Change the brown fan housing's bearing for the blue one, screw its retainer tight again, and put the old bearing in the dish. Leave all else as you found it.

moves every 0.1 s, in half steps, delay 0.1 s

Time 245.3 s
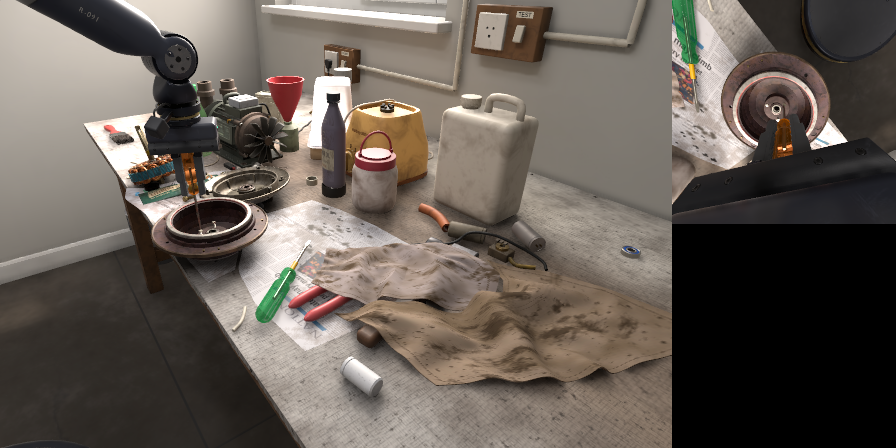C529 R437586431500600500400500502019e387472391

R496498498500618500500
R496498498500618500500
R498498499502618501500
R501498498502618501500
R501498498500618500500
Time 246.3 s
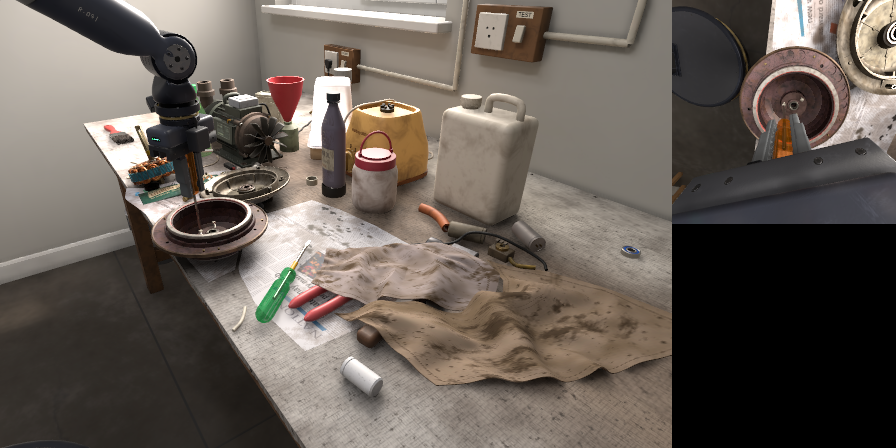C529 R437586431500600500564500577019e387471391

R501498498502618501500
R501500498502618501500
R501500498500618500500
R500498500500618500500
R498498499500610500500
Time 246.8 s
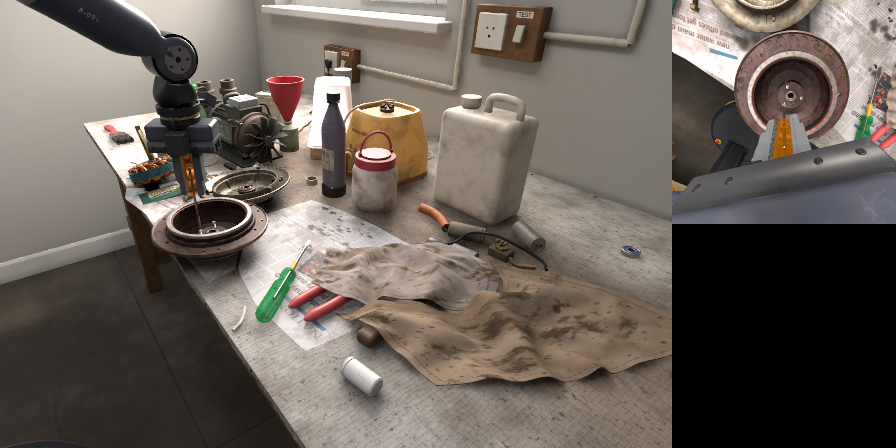C529 R437586431500600501597500476019e387472391

R499504497500568500500
R499508497500516500500
R498506499500456500500
R498506499500406500500
R498506499500384500500
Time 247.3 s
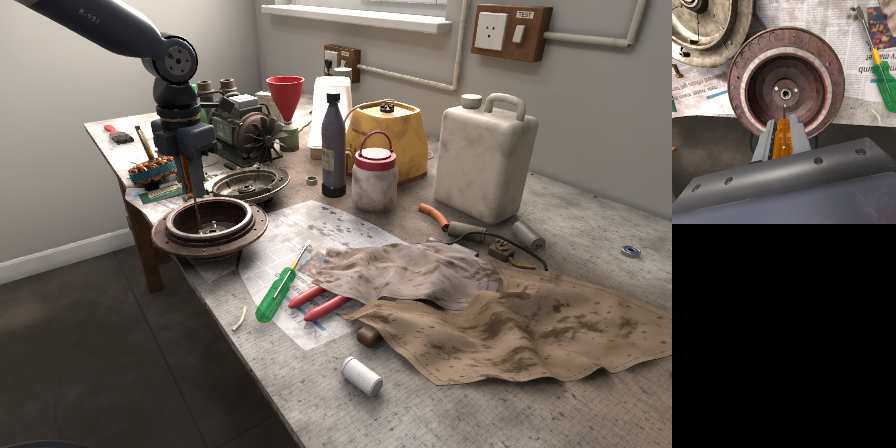C529 R437586432500600500592500460019e387472391

R499506497500378500500
R499506497501380498500
R499506497501380498500
R499506497501378498500
R502506496501380498500
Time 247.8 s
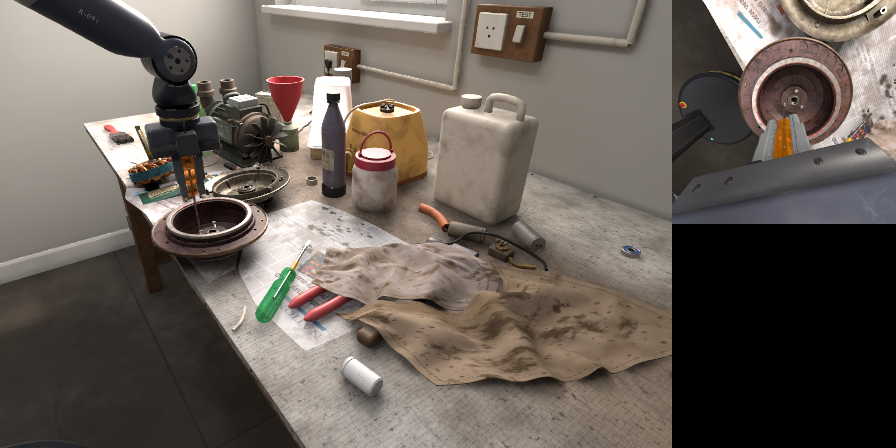C529 R437586431500600500583500556019e387472391

R502506496501380498500
R501506498501380498500
R501506498499380497500
R501506498501378498500
R503506499501378498500
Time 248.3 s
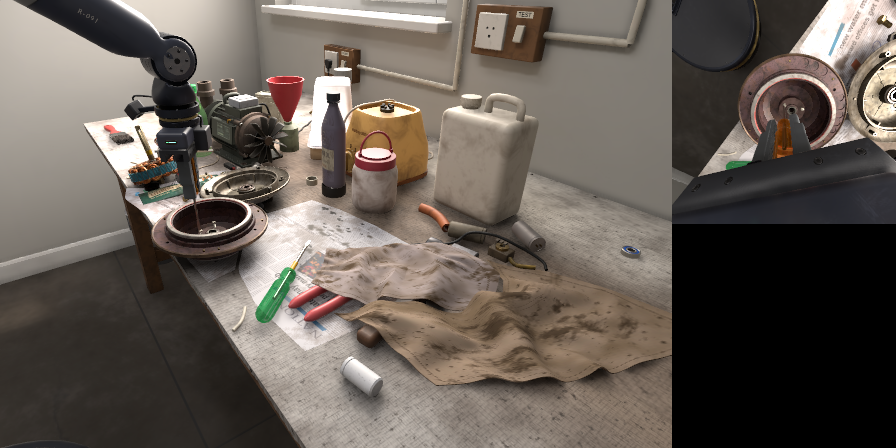C529 R437586431500600500486500599019e387472391

R503506499501380498500
R500506500501380498500
R500506500501380498500
R500506500500378500500
R500506500500380500500
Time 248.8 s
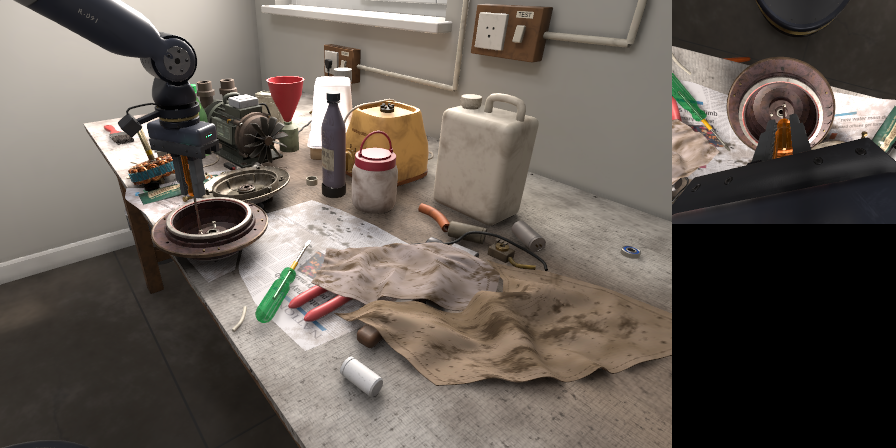C529 R437586431500600500402500519019e387472391

R500506500500380500500
R500506500501380498500
R500506500502378501500
R500506500502380501500
R498506499501380498500
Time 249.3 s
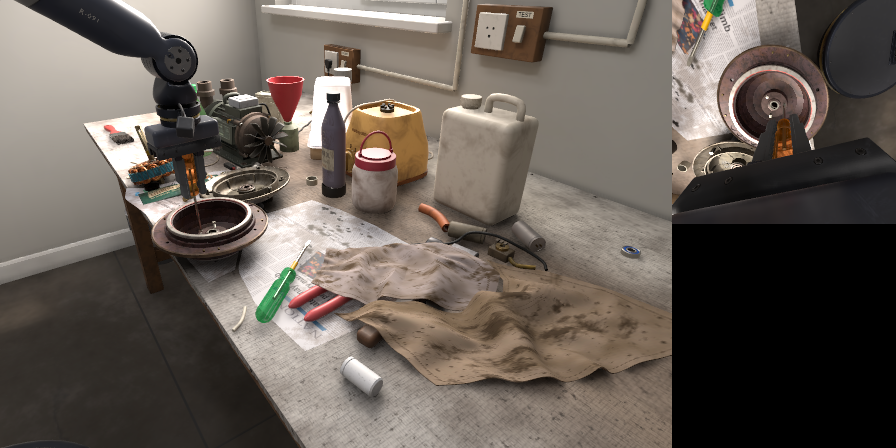C529 R437586431500600500440500420019e388472391

R498504499501380498500
R498504499500378500500
R498504499500388500500
R498504499500430500500
R499504497500472500500
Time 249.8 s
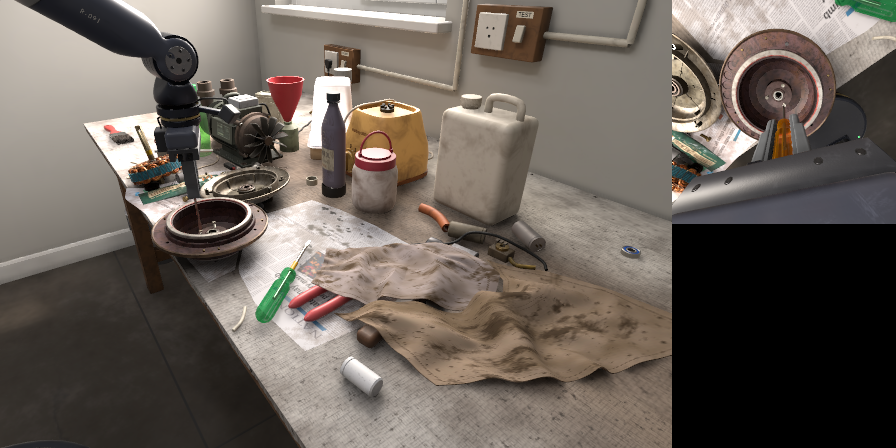C529 R437586431500600500539500408019e387472391

hold
hold
R499500497
R499496497500508500500
R499494497500546500500
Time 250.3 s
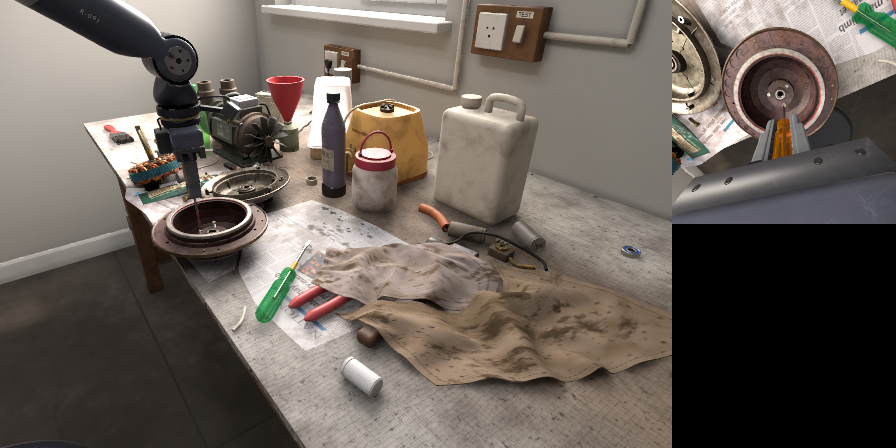C529 R437586431500600500542500409019e387472391

R500494500500588500500
R500498500500606500500
R499500497500610500500
R499498497500608500500
R499498497500610500500
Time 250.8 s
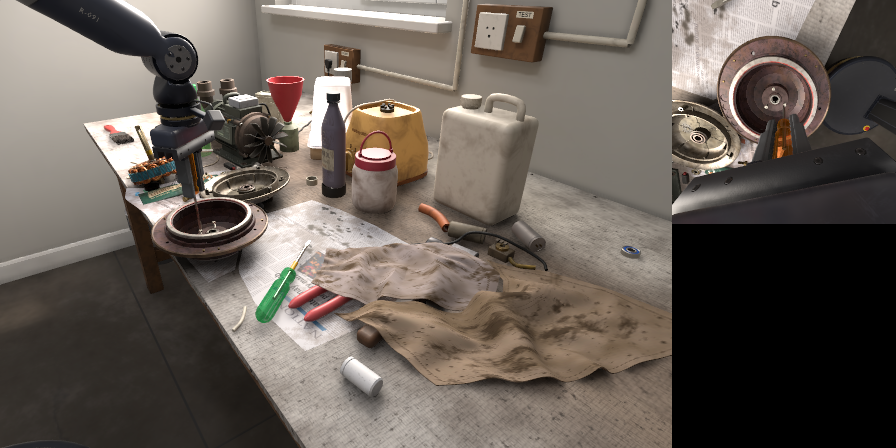C529 R437586431500600500451500413019e387472391

R499498497500612500500
R499498497502610501500
R499498497502610501500
R499500497500602500500
R498504499500564500500
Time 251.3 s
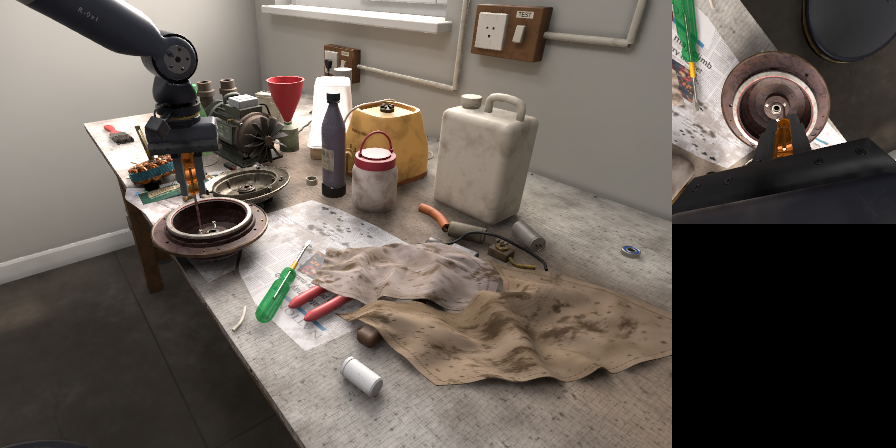C529 R437586431500600500400500497019e387471391

R498508499500514500500
R499506497500456500500
R499506497500412500500
R498506499500392500500
R498506499500388500500
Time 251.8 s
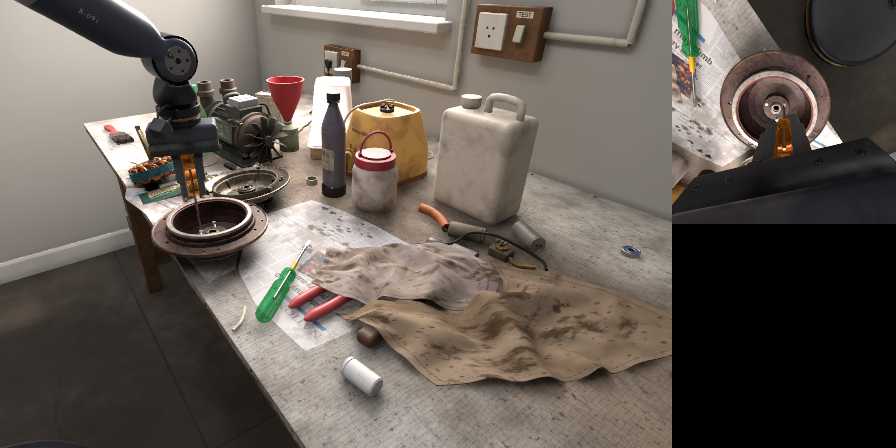C529 R437586431500600501411500454019e387472391

R498506499500386500500
R499506497500386500500
R499506497500388500500
R499506497500388500500
R498506499501386498500
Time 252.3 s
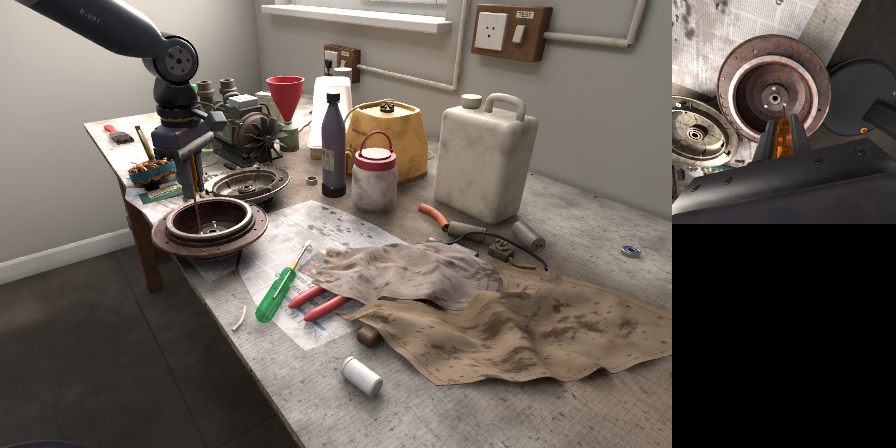C529 R437586431500600501485501401019e388472391

R498506499501396498500
R501506498498434499500
R501506498500476500500
hold
R501506498501498498500
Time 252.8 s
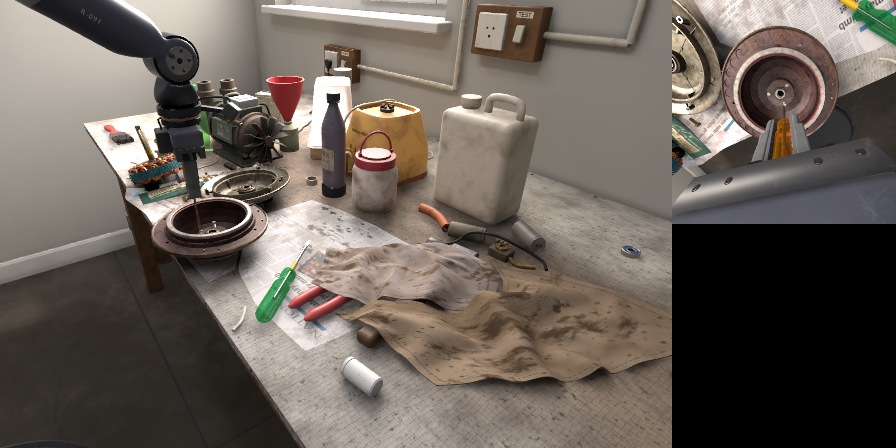C529 R437586431499600501543501410019e388472391

R501504498
R501500498
R501496498501506498500
R501496498500546500500
R498494499500588500500
R499494497500608500500
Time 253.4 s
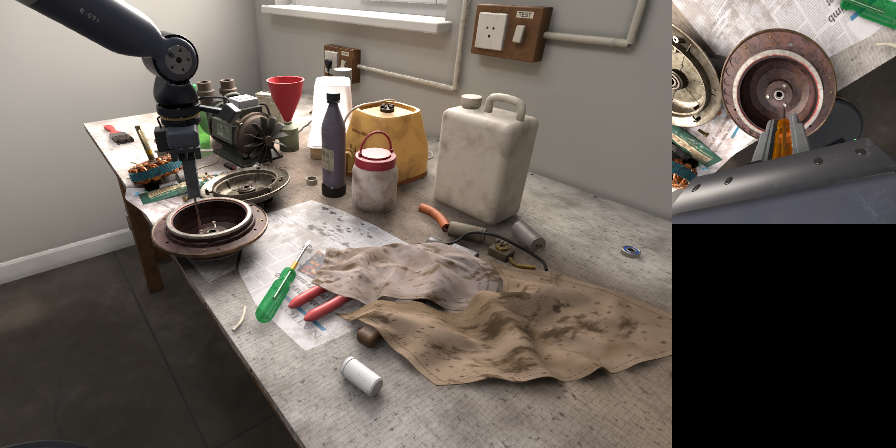C529 R437586431500600501521501402019e387472391

R499492497500612500500
R501492498499612502500
R504492497500612500500
R506496496500612500500
R508496497500614500500
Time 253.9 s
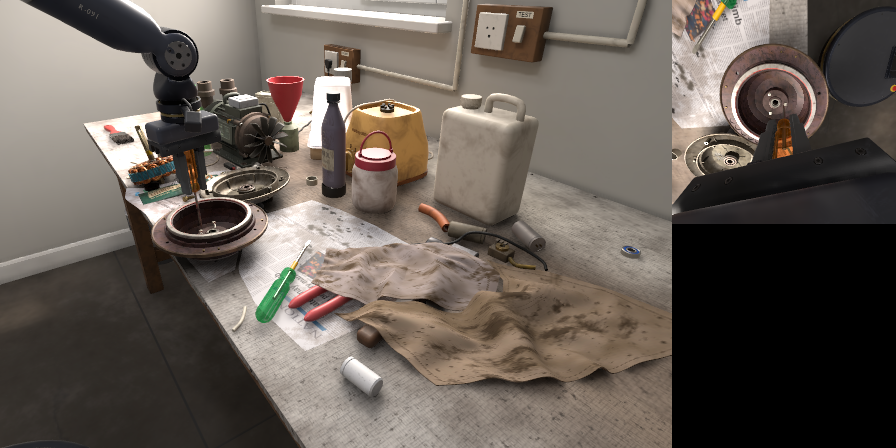C529 R438584431500600500425501434019e387471390

R512498497500614500500
R515498496500614500500
R519498498502616501500
R519498498502614501500
R517500497500616500500
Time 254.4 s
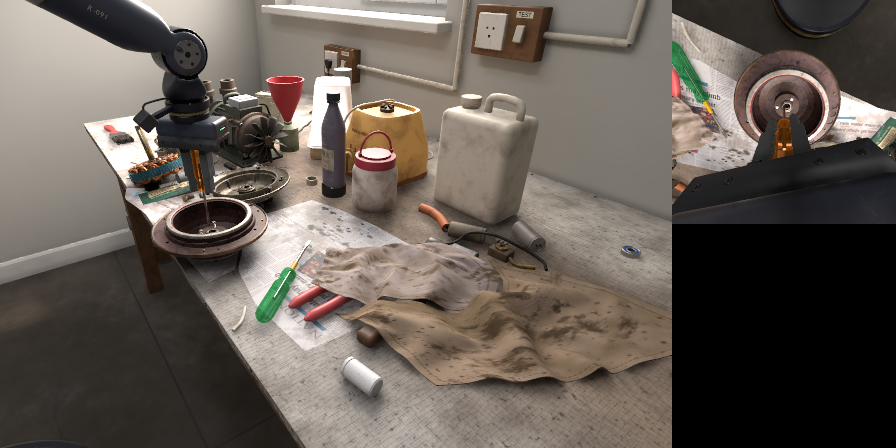C529 R442584431500600500407500536019e389472390

R516498499500614500500
R513498500500614500500
R511500501502614501500
R507502499502614501500
R505504498500612500500
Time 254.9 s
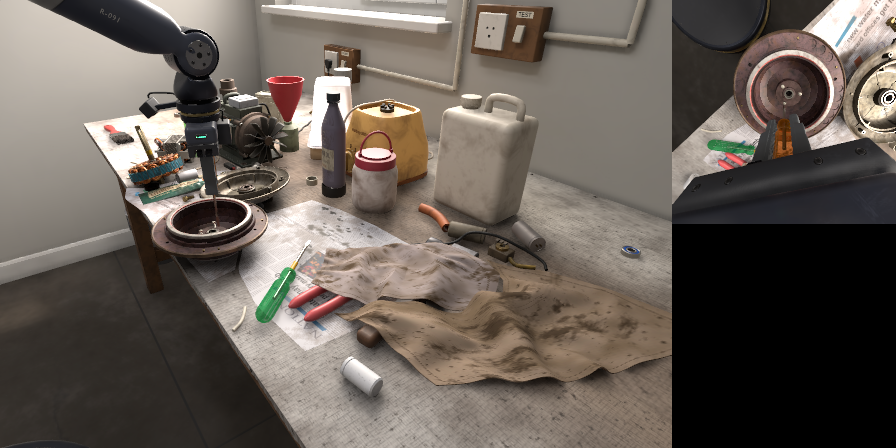C529 R446584431500600500488499599019e391474391

R503504499500612500500
R500504500500612500500
R498502499500612500500
R498500499500604500500
R498500499500564500500
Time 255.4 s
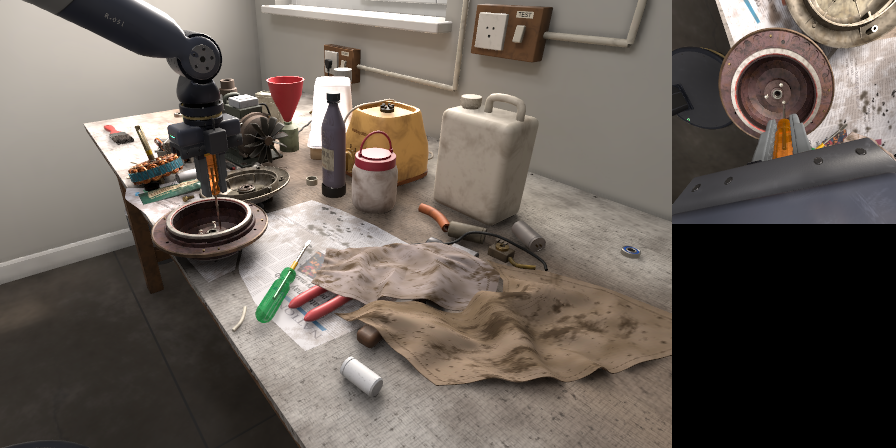C529 R447586431500600500581500559019e392476391

R499500497500524500500
hold
hold
hold
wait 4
R499502497507500503500
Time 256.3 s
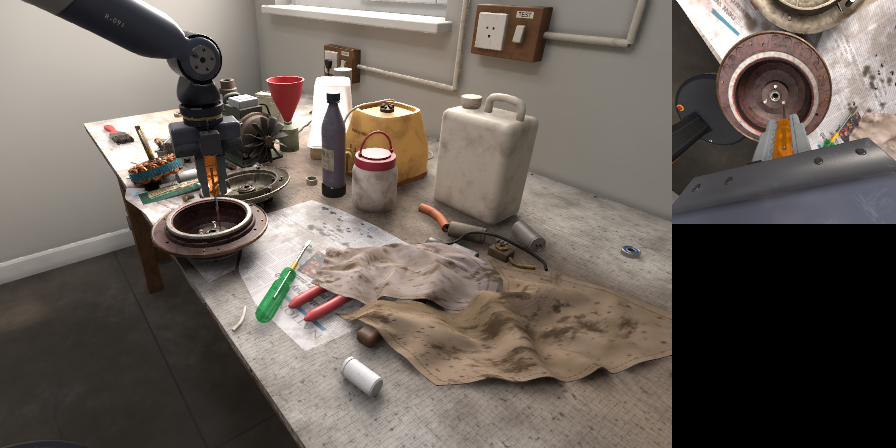C529 R447586431500600500591500542019e392476391

R498508495514500507500
R501510489518500508500
R501508489517500506500
R502506492512500503500
R501504494507500503500
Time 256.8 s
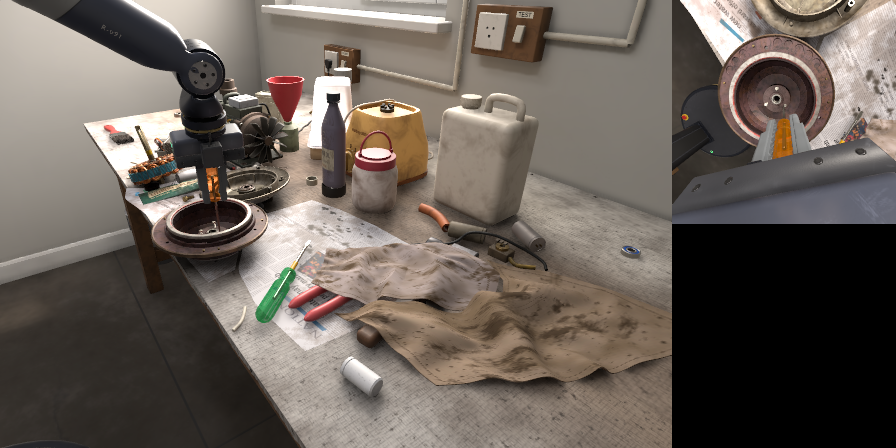C529 R447588430494599513591499542019e395476387

R500504496
R498502499
hold
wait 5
R500502500
R502500501500494500500
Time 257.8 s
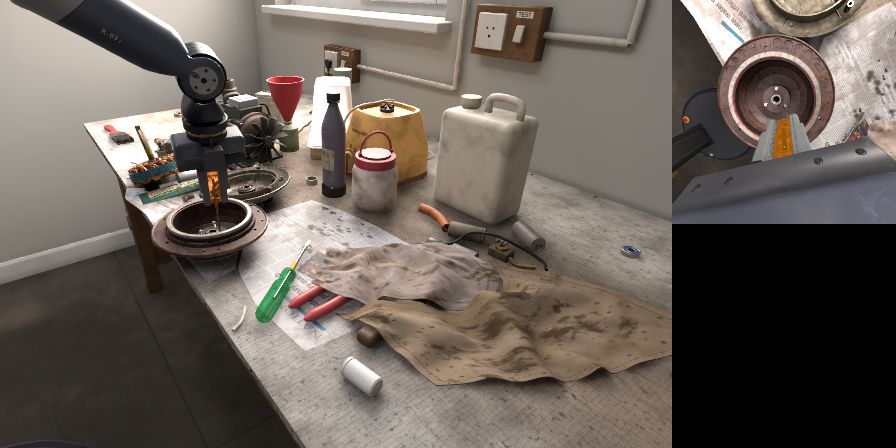C529 R447589429493599515591500542019e396476387

R502500501500488500500
R504500502501486498500
R504500502501488498500
R504500502501488498500
R504500502501486498500
